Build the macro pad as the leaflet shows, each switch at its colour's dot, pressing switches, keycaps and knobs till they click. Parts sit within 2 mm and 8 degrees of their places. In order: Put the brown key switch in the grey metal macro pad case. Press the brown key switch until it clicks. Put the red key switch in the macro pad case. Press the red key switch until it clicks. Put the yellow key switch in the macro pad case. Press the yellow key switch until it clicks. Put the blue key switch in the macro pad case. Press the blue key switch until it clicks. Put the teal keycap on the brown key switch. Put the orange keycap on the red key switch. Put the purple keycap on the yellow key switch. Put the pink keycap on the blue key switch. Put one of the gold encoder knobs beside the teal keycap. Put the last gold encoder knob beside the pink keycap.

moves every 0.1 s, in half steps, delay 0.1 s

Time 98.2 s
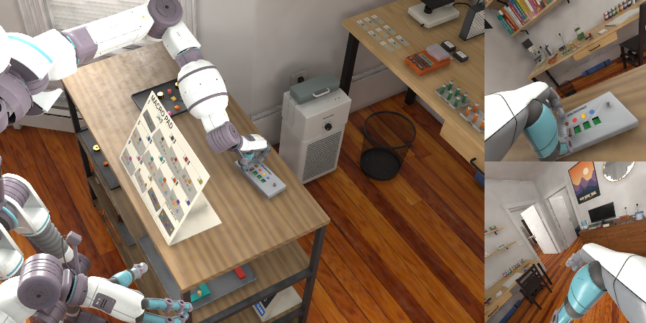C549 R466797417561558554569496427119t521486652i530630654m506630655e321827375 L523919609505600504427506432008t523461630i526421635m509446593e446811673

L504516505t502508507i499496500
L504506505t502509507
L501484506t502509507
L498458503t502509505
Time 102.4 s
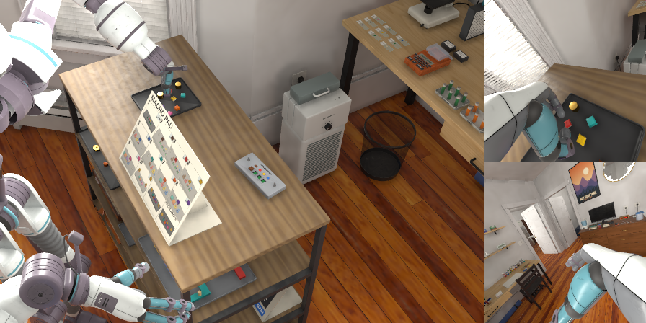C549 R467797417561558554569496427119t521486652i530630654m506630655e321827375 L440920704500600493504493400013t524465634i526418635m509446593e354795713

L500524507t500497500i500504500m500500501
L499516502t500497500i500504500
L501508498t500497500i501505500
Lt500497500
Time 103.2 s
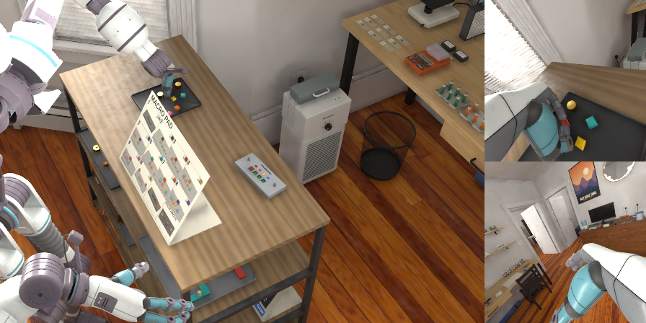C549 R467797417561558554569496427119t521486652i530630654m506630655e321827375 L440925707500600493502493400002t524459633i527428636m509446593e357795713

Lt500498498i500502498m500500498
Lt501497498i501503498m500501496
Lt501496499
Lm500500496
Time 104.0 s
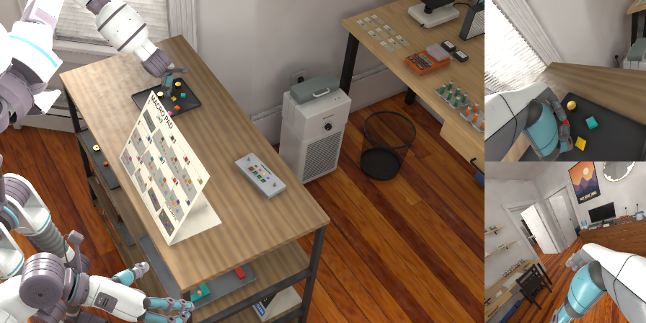C549 R467797417561558554569496427119t521486652i530630654m506630655e321827375 L440924707500600493502493400000t524459633i527429636m509446586e356795713

L520438487500502497500m500499497e474494498
L544438468499506492500e490498500
L566450452496510485500e504506501
L577466440494514475500e506510502
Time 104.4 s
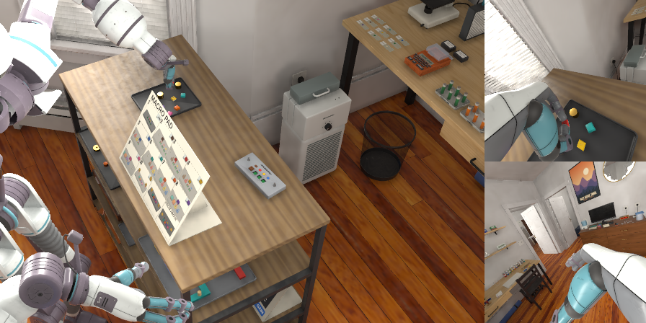C549 R467797417561558554569496427119t521486652i530630654m506630655e321827375 L444912704503600493500493400001t524459633i527429636m509446582e351794712

L575480436491516468500e504514501
L569486434488516466500e499512502
L563490435488516466500e502514501
L566490432487518468500e510516500
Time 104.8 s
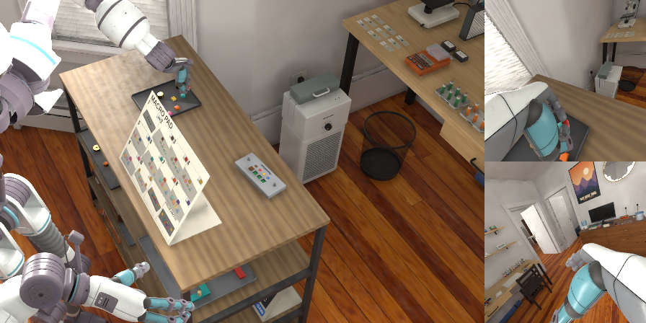C549 R467797417561558554569496427119t521486652i530630654m506630655e321827375 L461907690522597486488488401001t524459633i527429636m509445582e353797713

L571492425487522470500e523520500
L574496421488524479500
L577496417492524487500
L576496415496524492500
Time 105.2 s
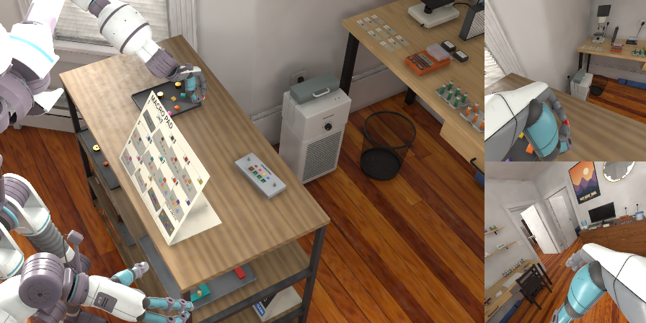C549 R467797417561558554569496427119t521486652i530630654m506630655e321827375 L476905674537589473470484406001t524459633i527429636m509445582e359800713

L575494413498524496500
L571494411500524497500
L570496410501526498500
L568498409506526502500
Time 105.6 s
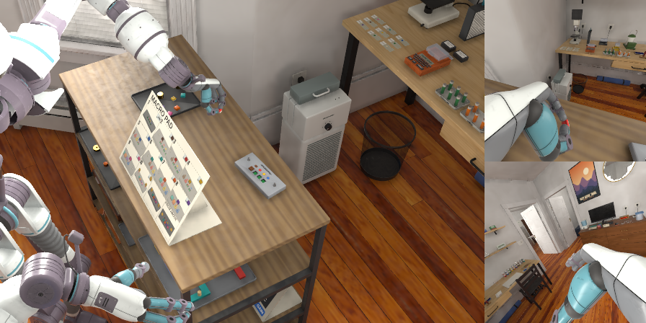C549 R467797417561558554569496427119t521486652i530630654m506630655e321827375 L492904656534587465454484413001t524459633i527429636m509445582e377802711

L566498407510524507500
L565498406515522514500
L562498407521520518500
L555500409524520521500e627506440
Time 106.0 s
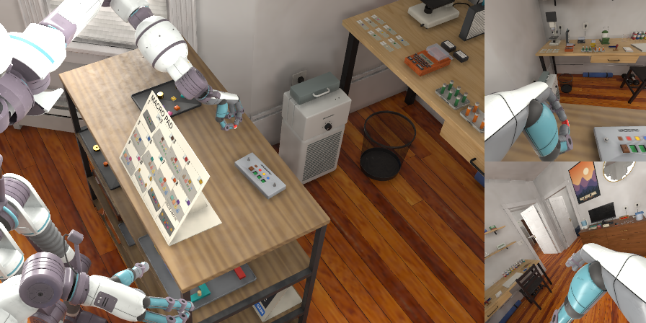C549 R467797417561558554569496427119t521486652i530630654m506630655e321827375 L505903636523591466440486421001t524459633i527429636m509445582e399804705

L551502411526518522500e630496430
L551506411529516522500e631496418
L548514406527516520500e626502407
L541528408522514517500e611506408
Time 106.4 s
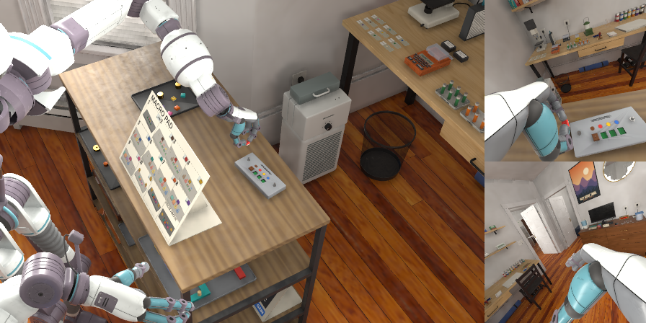C549 R467797417561558554569496427119t521486652i530630654m506630655e321827375 L516904618505598482431490428001t524459633i527429636m509445582e426804690

L533542419517512510500e591512415
L517550450511508506500e557518440
L510542477e528516469
L501530496500502500500e510510487
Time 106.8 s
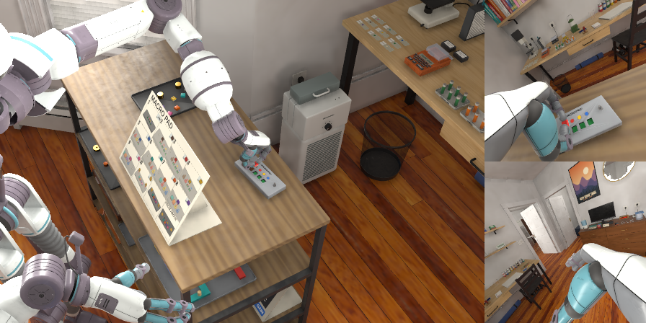C549 R467798417561558554569496427119t521486652i530630654m506630655e321827375 L523912602495600495426493433001t524459633i527429636m509445582e445806673

L496522502
L502502501
hold
hold
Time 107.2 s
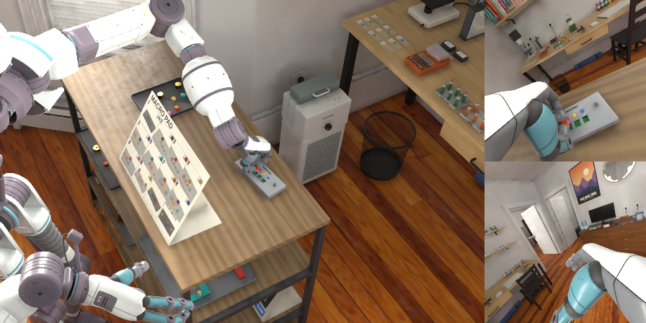C549 R467797417561558554569496427119t521486652i530630654m506630655e321827375 L523917602495600496425493434001t524459633i527429636m509445581e447808671

hold
hold
hold
L501504498
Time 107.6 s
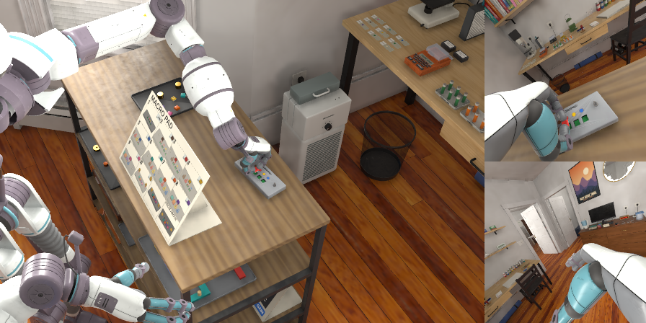C549 R467797417561558554569496427119t521486652i530630654m506630655e321827375 L523917602495600496425493434001t524459633i527429636m509445582e447808671

L501508496
L501510496
L501512498
L500510503
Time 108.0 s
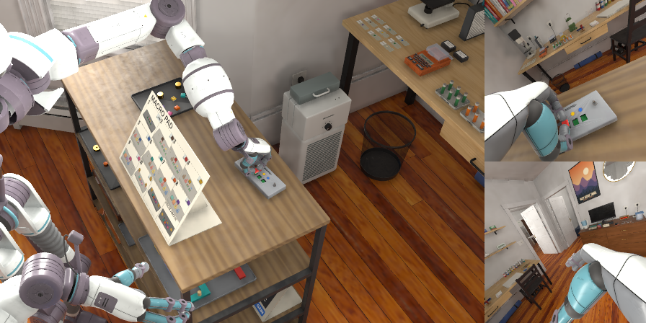C549 R467797417561558554569496427119t521486652i530630654m506630655e321827375 L523918601494600496425493434001t524459633i527429636m509445581e447809671

L499508504
L500506503
L500508500
L501508498
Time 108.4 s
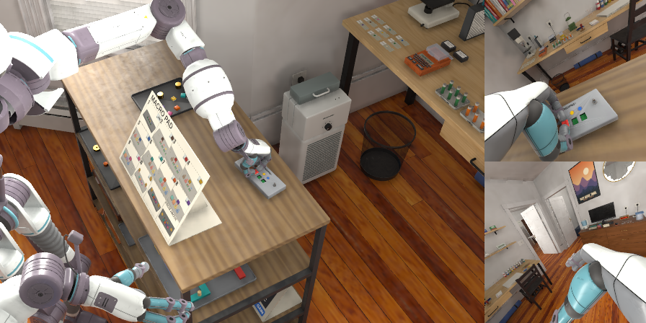C549 R467797417561558554569496427119t521486652i530630654m506630655e321827375 L523920602494600495425493434001t524459634i527430636m509445581e447810670

hold
hold
L500504500500500500500
hold
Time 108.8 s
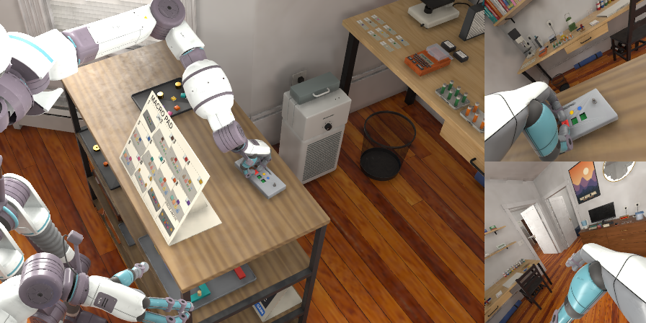C549 R467797417561558554569496427119t521486652i530630654m506630655e321827375 L523920602495600496425493434001t524459634i527430635m509445581e447810670

hold
Lt500497499i500502499
Lt500499500i500501500
Lt500501500i500499500
hold
Lt500501500i500498500
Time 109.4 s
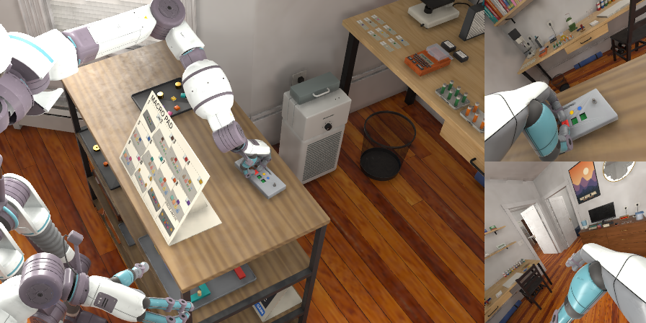C549 R467797417561558554569496427119t521486652i530630654m506630655e321827375 L523920602495600496425494434002t524460634i527430635m509445581e447810670

Lt500501500
Lt500504500i499496501
Lt500507500i498490500m500500503
Lt500504500i498489501m500500507
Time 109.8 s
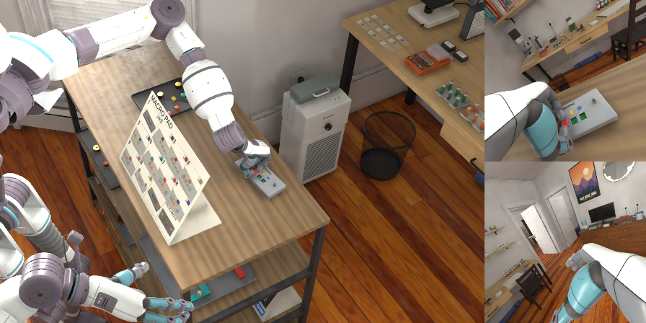C549 R467797417561558554569496427119t521486652i530630654m506630655e321827375 L523921602495600496425493434004t524462634i527429635m509445582e447810670

Lt500500499i498490501m500500508
Lt500497499i499494501m500500507
Lt500498500i499496501
L500500500m500500502
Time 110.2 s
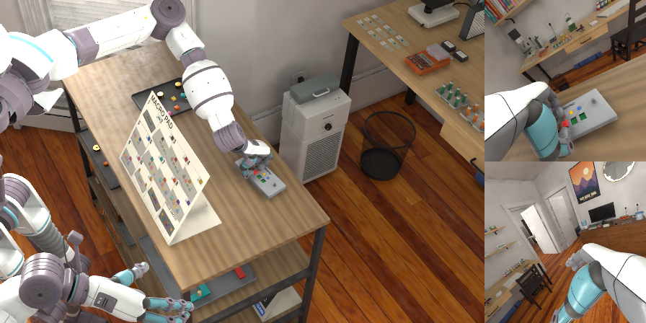C549 R467797417561558554569496427119t521486652i530630654m506630655e321827375 L523920602495600496425494434012t524464633i526418634m509446590e447810670

L500492500502500497500i499499502m500500501
L500482500505500494500i500500502
L500480500509500492500i500503500
L505484504510500490500i500504499
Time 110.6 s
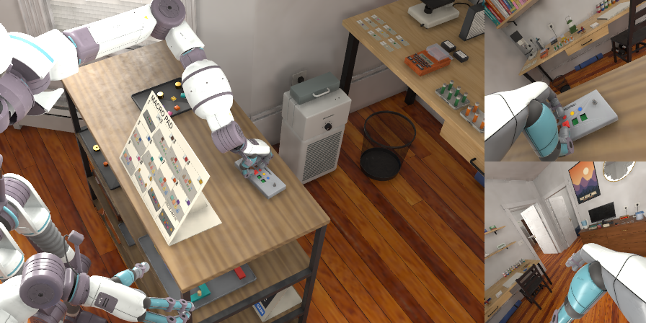C549 R467797417561558554569496427119t521486652i530630654m506630655e321827375 L523919602497600497425495434012t524463633i525417636m509446592e447810671

L510492507510500490500
L514498511509500492500i500502500e508496493
L514502511
L510504510
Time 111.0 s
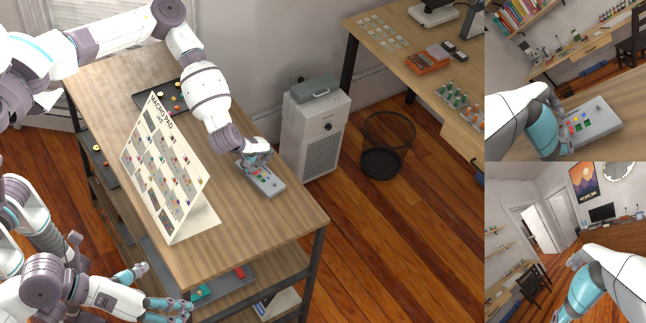C549 R467797417561558554569496427119t521486652i530630654m506630655e321827375 L525916603504600503425505434010t524463633i526420635m509446592e448809670

L505506506
L502512501
L498518499
L500520500
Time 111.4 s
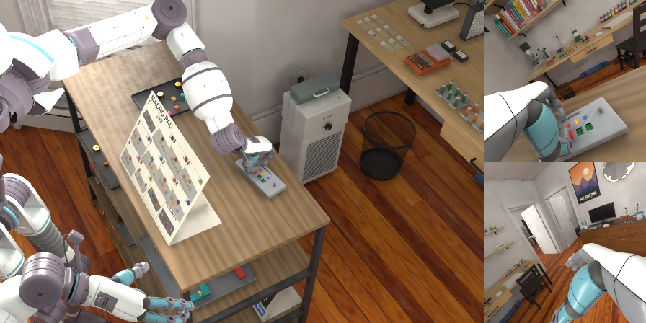C549 R467797417561558554569496427119t521486652i530630654m506630655e321827375 L526918605505600505425507434009t524463633i526421636m509446592e449809669

L500526500
L500528503
L502526504t502502503
hold
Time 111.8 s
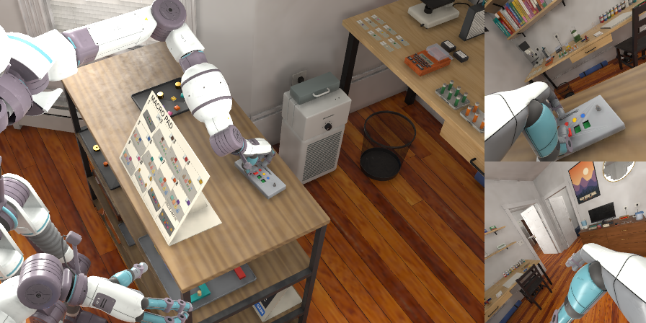C549 R466797417561558554569496427119t521486652i530630654m506630655e321827375 L526919604505600504425506434007t522461630i526421636m509446592e449810669

Lt503503505
Lt503504506
L504520505t504507508i500497500
L504510505t504510508i500496499
L502498504t504511508
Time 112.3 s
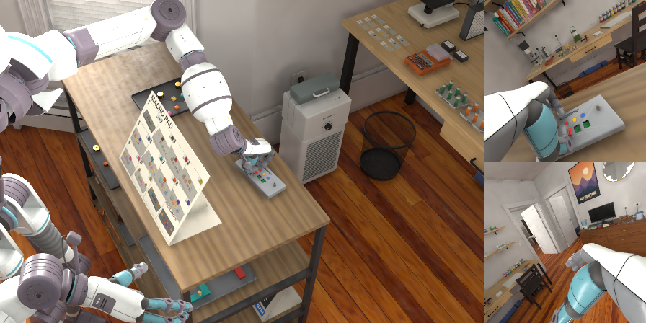C549 R466797417561558554569496427119t521486652i530630654m506630655e321827375 L526919604505600504425506434007t523461630i526420636m509446592e449810669

L502474504t503511507e496484505
L498450506501500498500t502510505e488474516
L487434530498498496500t500502500e465472541
L470442557494498495500t498496496e437476568
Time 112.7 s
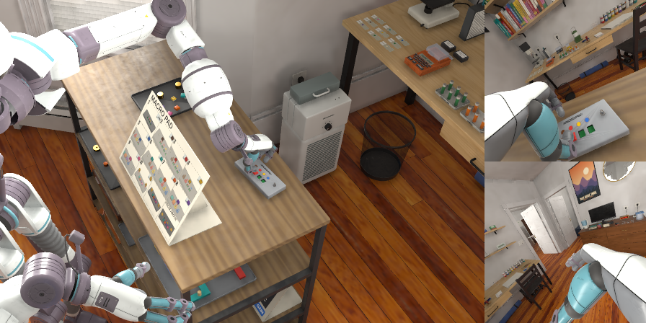C549 R468797417561558554569496427119t521486652i530630654m506630655e321827375 L527913605505600504425506434020t527472638i526417635m509446592e447807671

L456460582483498492500t498494496
L448478593474498488500t498496497
L447490595469498485500
L444496588468498483500
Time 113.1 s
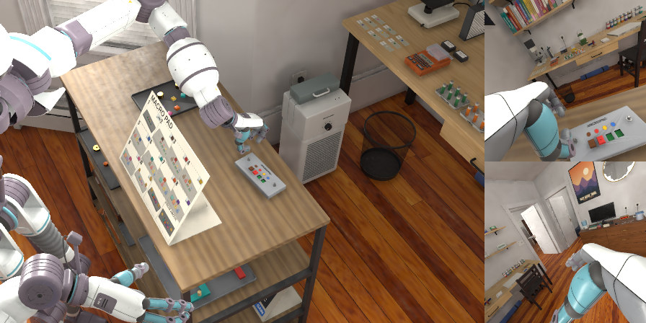C549 R467797417561558554569496428119t521486652i530630654m506630655e321827375 L519904620511599493426503432015t525467634i526417635m509446592e428804689

L439500585469498482500
L438502583468498479500
L431504586473496480500
L427504588480496483500e360492540
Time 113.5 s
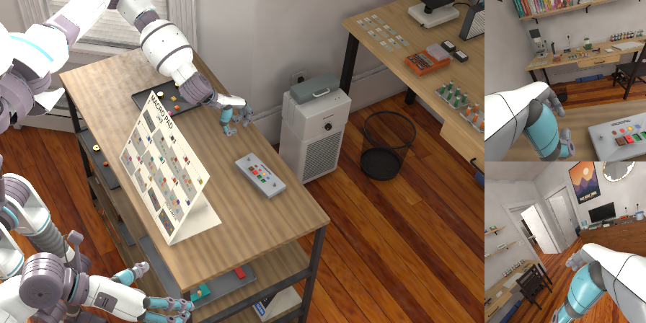C549 R467797417561558554569496427119t521486652i530630654m506630655e321827375 L507903637524593472428498431015t524467633i526417635m509446592e398804705

L424504585490496487500e375492527
L425506581499494492500e386494520
L423508577504492495500
L425504574505492496500
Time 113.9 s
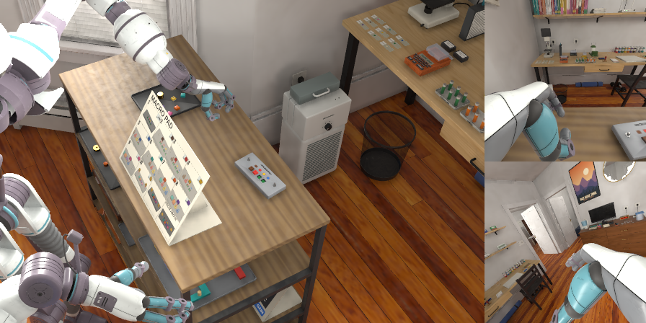C549 R467797417561558554569496427119t521486652i530630654m506630655e321827375 L492904655534587465430499429015t524467633i526417635m509446592e371802712

L421506573512494501500
L422506571518494506500
L424506565523492512500e440480497
L426508559527492518500
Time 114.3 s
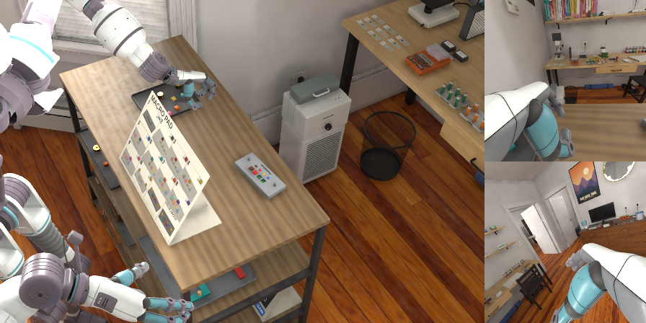C549 R467797417561558554569496427119t521486652i530630654m506630655e321827375 L475904670536590474434505425015t524467633i526417635m509446592e352799713

L429508555530492520500
L430510550530492523500
L429516549528494526500
L424524548525494526500
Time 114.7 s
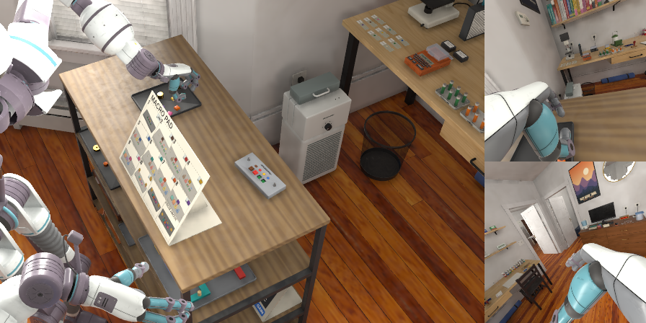C549 R467797417561558554569496427119t521486652i530630654m506630655e321827375 L459906683524597495437512423015t524467633i526417635m509446592e345793712

L428536543520496520500e496488499
L438546533512496514500
L460546520507498508500
L480542510
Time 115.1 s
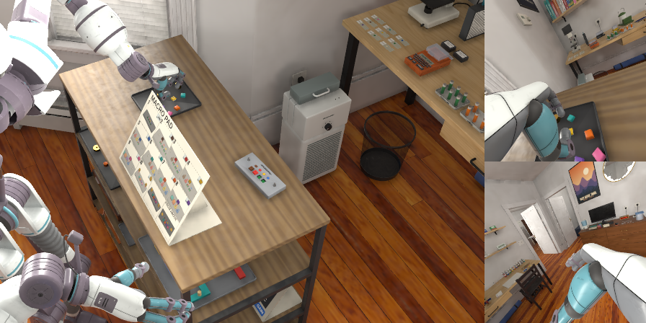C549 R467797417561558554569496427119t521486652i530630654m506630655e321827375 L444913693511599509437514423015t524467633i526417635m509446592e343790712

L494528501
L498516499
L500506500
hold
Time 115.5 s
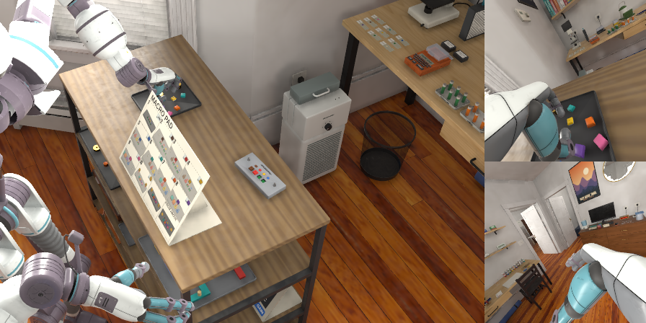C549 R467797417561558554569496427119t521486652i530630654m506630655e321827375 L441919694509599511437514424015t524467633i526417635m509446592e346791712

hold
hold
hold
L511502506t500498500i500503500
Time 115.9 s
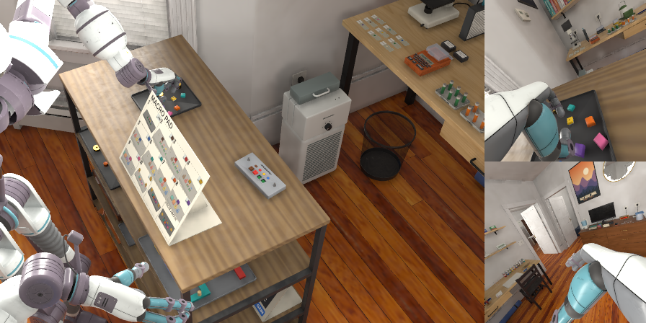C549 R467797417561558554569496427119t521486652i530630654m506630655e321827375 L441920694509599511437514423015t524467633i526417635m509446592e347792712

L519504512t500501500i500501500
L520514513t500498499i500503499m500500497
L517522510t500499500i500502500m500500501
L511522506t500496501i500504501
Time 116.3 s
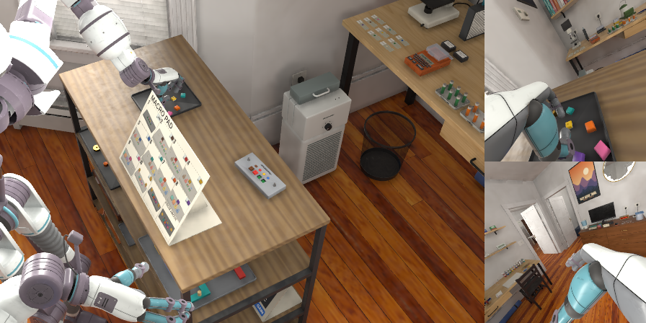C549 R467797417561558554569496427119t521486652i530630654m506630655e321827375 L444921696509599511437514423013t524466633i526419635m509446592e349792712

L504518501t500496501i500504501
L500510500i501505500
Lt500497500i501505500
Li501505500
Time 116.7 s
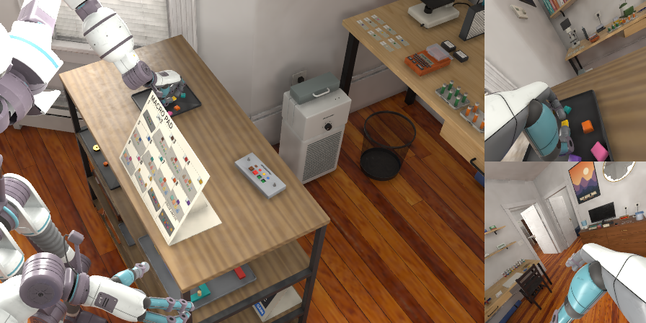C549 R467797417561558554569496427119t521486652i530630654m506630655e321827375 L446925697509599511437514423006t524462634i526424635m509446593e353794713

Lt500497499i500505500
Lt500496499i500505500
Lt500500499i500501499
Lt500498499i501503498m500500497
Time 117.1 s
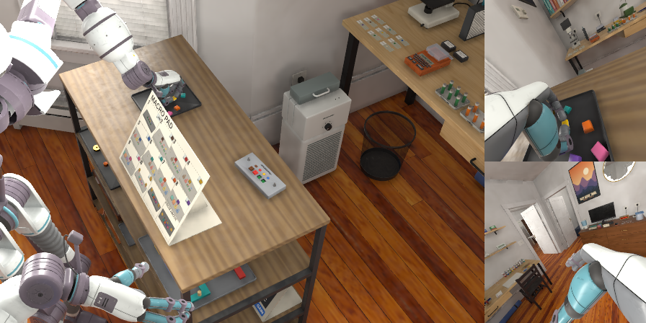C549 R467797417561558554569496427119t521486652i530630654m506630655e321827375 L446925697509599511437514423002t524459634i527429636m509446593e353794713

L500502500m500501496
Lt500496499i501504498m500501496
Lm500500496
L500498500m500500496
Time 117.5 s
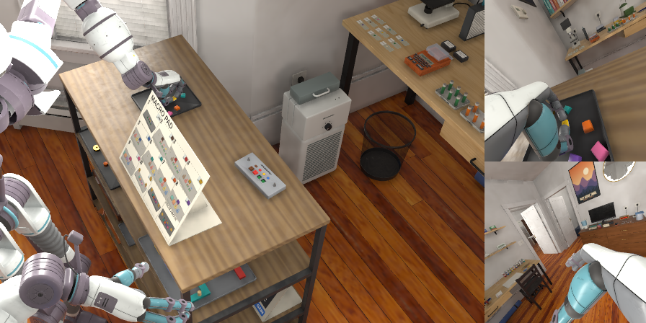C549 R467797417561558554569496427119t521486652i530630654m506630655e321827375 L445925697509599511437514423001t524459633i527429636m509447589e353794713

L500488500m500500496
L501474498m500500496
L508454496e470490497
L517440490m500499497
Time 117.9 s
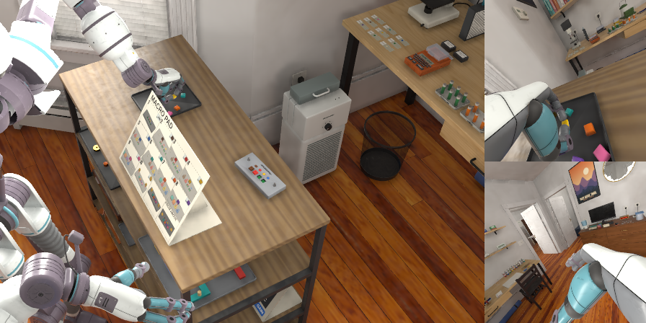C549 R467797417561558554569496427119t521486652i530630654m506630655e321827375 L446921697509599511437514423001t524459633i527429636m509446584e351793712

L542440474496500495500
L564450458488502489500
L577466447480506483500
L576478445477506478500e512524501
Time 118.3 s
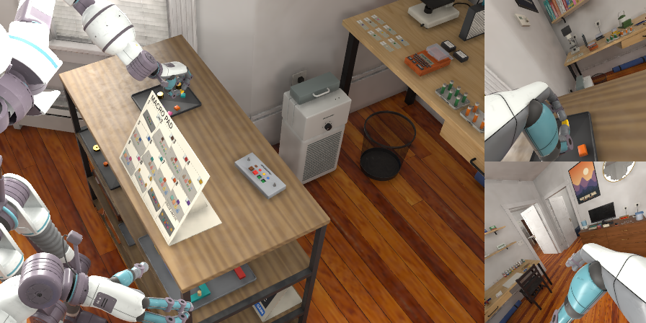C549 R467797417561558554569496427119t521486652i530630654m506630655e321827375 L456909690515599505437513423002t524459633i527429636m509445581e349792712

L572486444474506475500e510528503
L566488442471506476500e514528501
L565490439468508479500e519526502
L567496433469508482500
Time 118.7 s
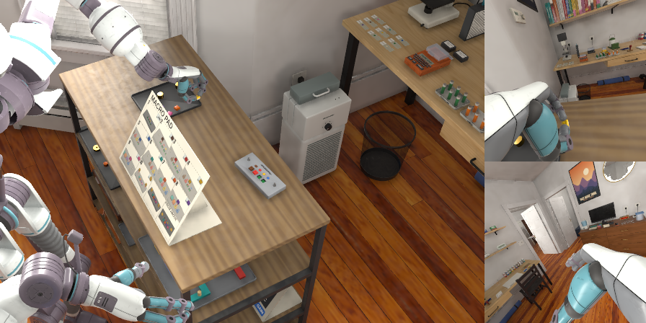C549 R467797417561558554569496427119t521486652i530630654m506630655e321827375 L472906677530594485436509424002t524459633i527429636m509445581e352797713

L574494428472508487500
L576496422479508494500
L575496419486508499500
L575496416490506503500
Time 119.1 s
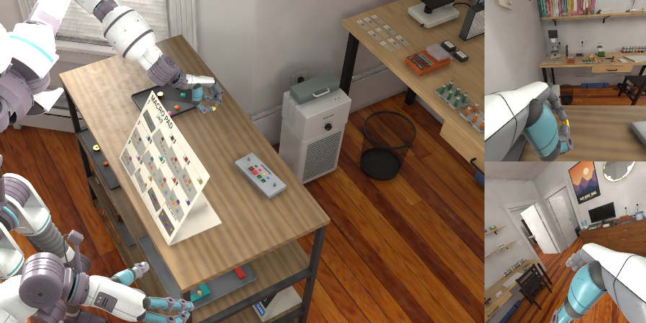C549 R467797417561558554569496427119t521486652i530630654m506630655e321827375 L487905660535588467432500427002t524459633i527429636m509445581e363801713

L571496415495506504500
L569494414496506505500
L567494410502506507500
L566496407512506511500
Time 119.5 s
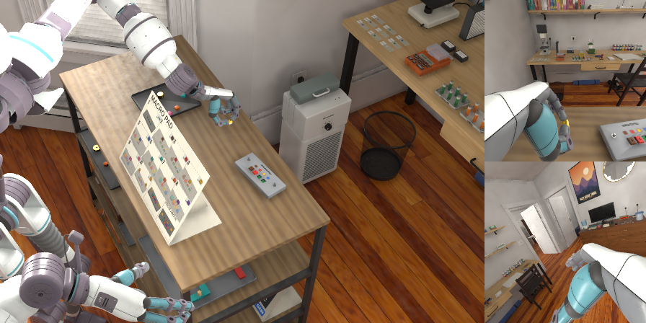C549 R467797417561558554569496427119t521486652i530630654m506630655e321827375 L502904642530588462429495430002t524459633i527429636m509445581e384803709

L563498405522504514500
L559498404530502517500
L552500409534500515500e645500423
L549502411536500515500
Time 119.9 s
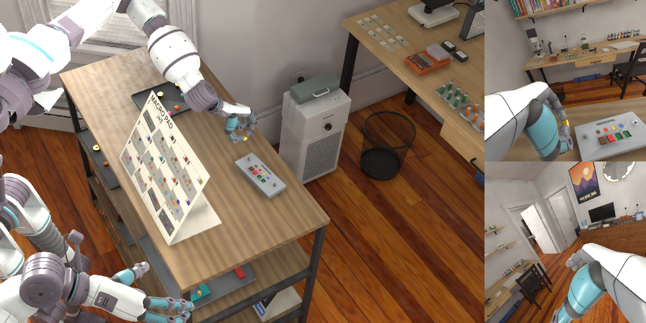C549 R467797417561558554569496427119t521486652i530630654m506630655e321827375 L514904623520595477427498432002t524459633i527429636m509445581e411805699

L547508410539500511500
L544516408537502510500
L537532413530502507500e614510388
L528544426521500506500
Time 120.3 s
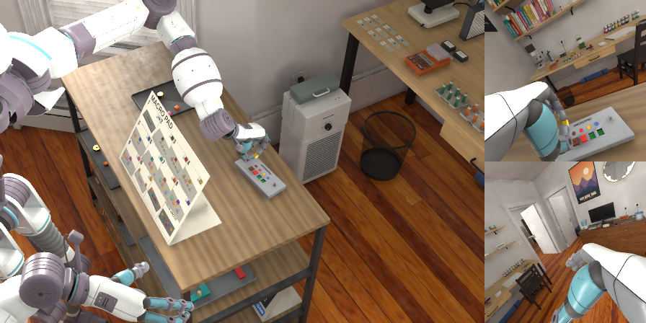C549 R467797417561558554569496427119t521486652i530630654m506630655e321827375 L522906608513599499426509433002t524459633i527429636m509445581e440805679

L515548454513500502500
L507542480
L500530497
L499516502
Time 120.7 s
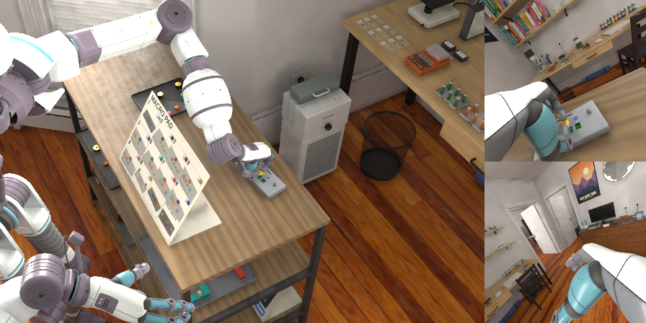C549 R467797417561558554569496427119t521486652i530630654m506630655e321827375 L527916597510599510426514434002t524459633i527429636m509445581e453809663

L499508502
hold
hold
hold
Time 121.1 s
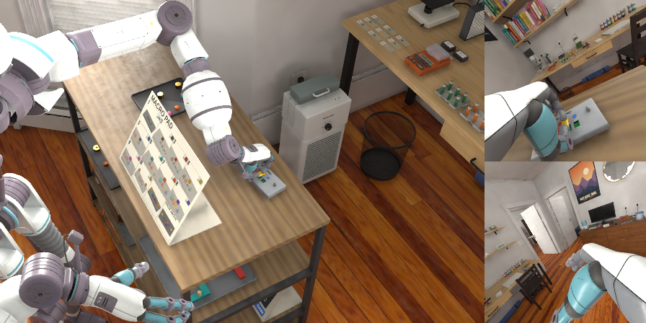C549 R467797417561558554569496427119t521486652i530630654m506630655e321827375 L526917597510599509426514434002t524459633i527429636m509445581e453810663

hold
hold
L498502499500498500500
L500504497500496500500
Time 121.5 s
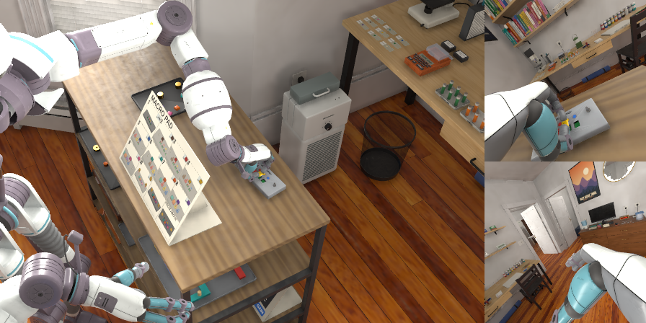C549 R467797417561558554569496427119t521486652i530630654m506630655e321827375 L526917597511599509426514434002t524459633i527429636m509445581e453810663

L500504497500494500500
L500504497500494500500
L500508500
L500510503
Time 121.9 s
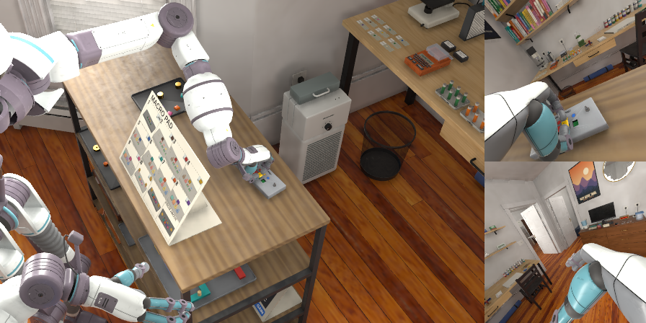C549 R467797417561558554569496427119t521486652i530630654m506630655e321827375 L526918597510599510428514432002t524459633i527429636m509445581e454811662

L501510506
L500508503
L499508502e502498497
L500510500e504498495
